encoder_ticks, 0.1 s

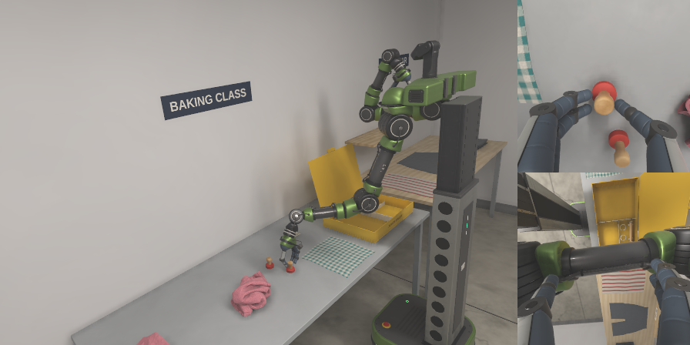R joints -1 78 130 -1 113 1, 265 -213 734, 0 0 -100, 100 0 0, 126, tips 0 -75 146, 12 74 147, -12 74 147. L joints 47 15 73 -30 -60 -128, 406 635 49, 0 0 -100, 1 100 0, 31, tips 0 24 146, 12 -25 146, -12 -24 147. Torso joints 737. Base. Camera -645 1680 1040, 72 -62 -32, -68 -73 -10
2032,2932,3522,2037,3331,2056,126,0,-75,146,12,74,147,-12,74,147,2581,2213,2880,1706,1367,588,31,0,24,146,12,-25,146,-12,-24,147,737,0,0,2048

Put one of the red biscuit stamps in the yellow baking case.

2032,2932,3522,2037,3331,2056,126,0,-75,146,12,74,147,-12,74,147,2581,2213,2880,1707,1367,588,23,0,18,146,12,-21,146,-12,-19,147,737,0,0,2048
